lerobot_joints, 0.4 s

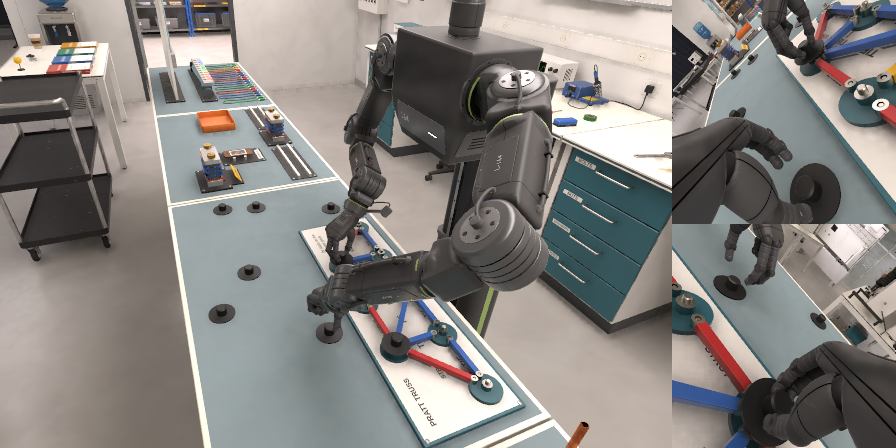R joints 0 36 -66 125 -17 -69 61, 275 -52 52, 0 3 -100, 96 28 1, 16, tips 12 24 104, 19 54 106, 5 52 105, -8 35 47, -18 35 43. L joints 67 50 -116 100 101 -20 -54, 386 145 48, 0 -1 -100, -10 99 -1, 44, tips 13 -11 104, 20 -67 106, 6 -67 106, -8 -33 55, -18 -33 50. Torso joints 904. Base. Camera 639 757 737, -33 -77 -55, -93 37 3
{"right_j1.pos": 0.3, "right_j2.pos": 36.5, "right_j3.pos": -66.5, "right_j4.pos": 125.0, "right_j5.pos": -17.0, "right_j6.pos": -68.9, "right_j7.pos": 60.9, "right_grip.pos": 20, "right_thumb_x.pos": 12.0, "right_thumb_y.pos": 24.0, "right_thumb_z.pos": 104.4, "right_index_x.pos": 19.3, "right_index_y.pos": 53.7, "right_index_z.pos": 105.7, "right_middle_x.pos": 4.5, "right_middle_y.pos": 52.5, "right_middle_z.pos": 105.1, "right_ring_x.pos": -8.2, "right_ring_y.pos": 35.4, "right_ring_z.pos": 47.3, "right_little_x.pos": -18.4, "right_little_y.pos": 35.0, "right_little_z.pos": 42.6, "left_j1.pos": 66.9, "left_j2.pos": 49.8, "left_j3.pos": -116.3, "left_j4.pos": 99.6, "left_j5.pos": 101.2, "left_j6.pos": -20.1, "left_j7.pos": -53.8, "left_grip.pos": 54, "left_thumb_x.pos": 12.5, "left_thumb_y.pos": -11.2, "left_thumb_z.pos": 104.3, "left_index_x.pos": 19.7, "left_index_y.pos": -67.2, "left_index_z.pos": 105.6, "left_middle_x.pos": 5.7, "left_middle_y.pos": -67.3, "left_middle_z.pos": 105.6, "left_ring_x.pos": -8.5, "left_ring_y.pos": -33.4, "left_ring_z.pos": 55.1, "left_little_x.pos": -18.1, "left_little_y.pos": -32.7, "left_little_z.pos": 49.7, "t1.pos": 904.2, "forward.pos": 0.0, "left.pos": 0.0, "turn_left.pos": 0.0}

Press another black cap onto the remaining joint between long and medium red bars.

{"right_j1.pos": -0.1, "right_j2.pos": 35.9, "right_j3.pos": -66.5, "right_j4.pos": 121.1, "right_j5.pos": -17.9, "right_j6.pos": -65.5, "right_j7.pos": 62.0, "right_grip.pos": 2, "right_thumb_x.pos": 14.4, "right_thumb_y.pos": 41.9, "right_thumb_z.pos": 98.6, "right_index_x.pos": 18.0, "right_index_y.pos": 43.7, "right_index_z.pos": 102.6, "right_middle_x.pos": 5.0, "right_middle_y.pos": 43.2, "right_middle_z.pos": 101.5, "right_ring_x.pos": -8.2, "right_ring_y.pos": 35.1, "right_ring_z.pos": 47.7, "right_little_x.pos": -18.1, "right_little_y.pos": 35.0, "right_little_z.pos": 42.5, "left_j1.pos": 66.8, "left_j2.pos": 49.7, "left_j3.pos": -116.0, "left_j4.pos": 99.3, "left_j5.pos": 101.7, "left_j6.pos": -20.3, "left_j7.pos": -54.3, "left_grip.pos": 54, "left_thumb_x.pos": 12.6, "left_thumb_y.pos": -11.1, "left_thumb_z.pos": 104.5, "left_index_x.pos": 19.5, "left_index_y.pos": -67.5, "left_index_z.pos": 105.5, "left_middle_x.pos": 5.2, "left_middle_y.pos": -67.1, "left_middle_z.pos": 105.6, "left_ring_x.pos": -8.5, "left_ring_y.pos": -33.4, "left_ring_z.pos": 55.1, "left_little_x.pos": -17.9, "left_little_y.pos": -32.7, "left_little_z.pos": 49.4, "t1.pos": 903.9, "forward.pos": 0.1, "left.pos": 0.0, "turn_left.pos": 0.0}
